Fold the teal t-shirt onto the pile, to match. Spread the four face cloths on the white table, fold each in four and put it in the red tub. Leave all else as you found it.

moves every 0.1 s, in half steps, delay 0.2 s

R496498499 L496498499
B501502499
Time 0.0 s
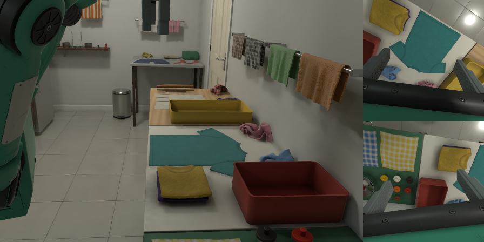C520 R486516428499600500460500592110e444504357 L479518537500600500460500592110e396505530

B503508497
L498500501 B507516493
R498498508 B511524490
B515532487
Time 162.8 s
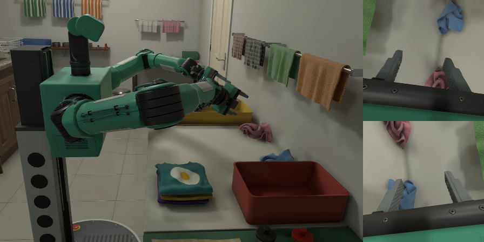C520 R563590537569535563542409505070e490560417 L556590592581535453459591496070e449573688

R519478499504500468500 L525476506502500468500
R519478499506498468500e517580498 L524476504502500468500
R516480500505498470500e517608496 L519480505501500471500
R515484500504500474500e519630505 L516484502502502476500
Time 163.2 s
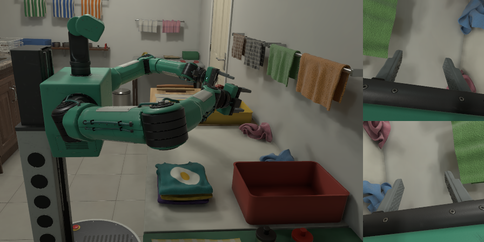C520 R568585537575516564519402503070e493573416 L562585593587516454481598498070e451583688

R515484498504500476500e513650514 L514484502502500476500e512560495
R516484496504500474500e509666531 L514484503503500474500e516582487
R516484494504502474500e501666546 L516486504503500474500e519604482
R518484494503502472500e495662561 L516484504503500472500e518624470
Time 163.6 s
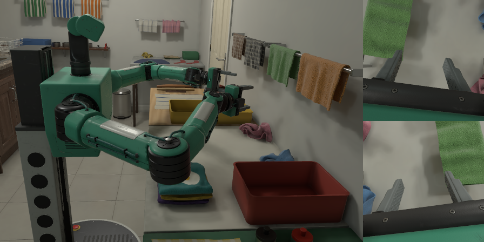C520 R572582537576501565501400500070e496603418 L565582594588501453499600500070e453595687

R520484495504502468500e490646570 L517482506502500469500e519630457
R520484495506500467500e488624571 L518480509502498468500e515622450
R520482495506500467500e487598569 L517480506503498466500e518606447
R519480497505502466500e491572562 L517480506503500466500e516588446
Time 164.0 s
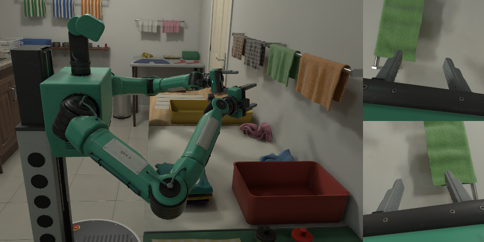C520 R576579537575484564480402498070e494632431 L569579595586484453520598502070e457620679

R517482498504502468500e493550552 L517482506502500468500e517570449
R499502498500500500500 L495502497500500506500e500488506
Le495460528
R499500498500500500500
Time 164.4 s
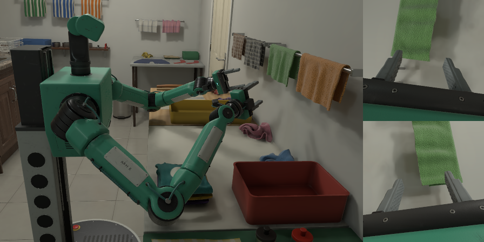C520 R578576536572473564468405497070e493638435 L573577597581467452540592504070e459630673

hold
R500500498
R499496496
R499490498500500500500
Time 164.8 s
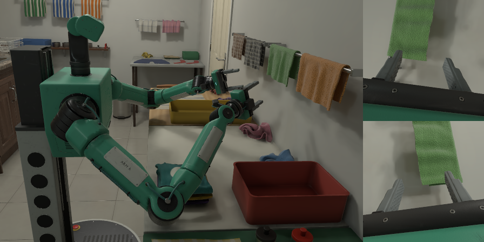C520 R578577536572473564467406497070e493638435 L571577596584474452532595504070e458627675

R499482498
R496480501
hold
hold
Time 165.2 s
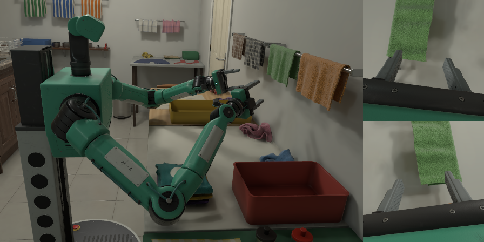C520 R578575536572473564467405497070e494636435 L572577596584474452532595504070e458627675

hold
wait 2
R495498505498498500500
R487498519497492497500
R478498540495484495500
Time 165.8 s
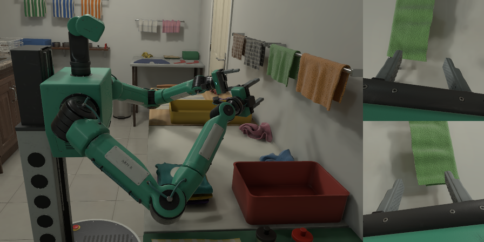C520 R578574536572473564467405497070e494635435 L572577596584474452532595504070e458627675

R468502560494478490500e516476504
R457502572493472488500e519468505
R449504578491468487500e521454499
R446504573493466486500e524440496
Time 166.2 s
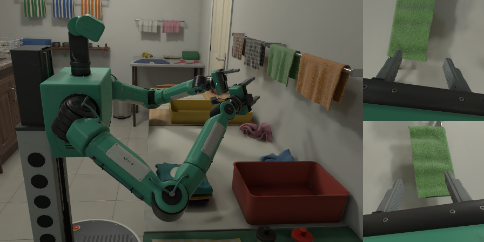C520 R573575546562473574463407496070e497631435 L572577596584474452532595504070e458627675

R449504563498466485500e522432493
R457504549502472486500
R471500532505478487500e521418491
R486500515509486488500e518412488
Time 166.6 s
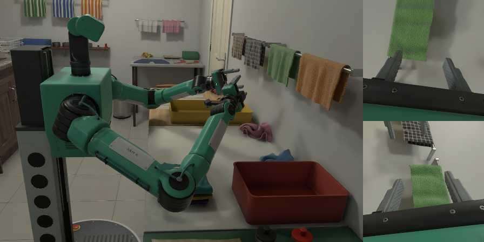C520 R563576561539470587455411490070e501619434 L572577596584474452532595504070e458627675

R508496494513498489500e513414489
R527494474515508489500e509416490
R544490456515516489500e506420493
R556488442515524491500e501428490
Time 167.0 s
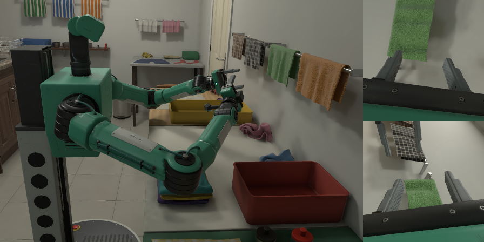C520 R562576562530460587449417480070e504602432 L572577596584474452532595504070e458627675

R560490433512532493500e500438492
R561492429510534494500e498446493 Le504500499
R558488428508534494500e495450495
R547490436506530493500e497468497
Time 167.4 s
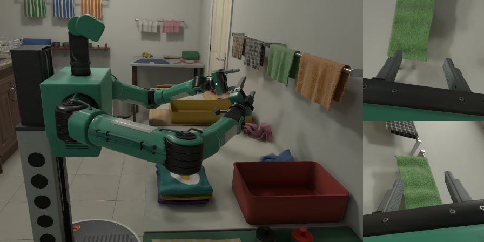C520 R575574550543450575439422483070e504587429 L572577596584474452532595504070e458627675

R534492449505522495500e498476500
R521496466502514499500e500482502
R508496484502508500500
hold
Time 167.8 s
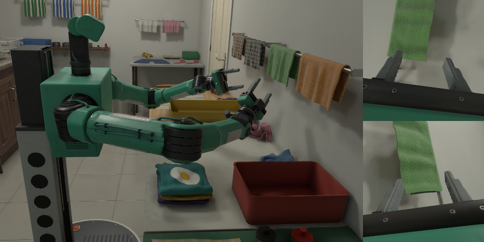C520 R584572537554445564434426492070e502581428 L572577596584474452532595504070e458627675

hold
hold
hold
hold
L496500491500502498500
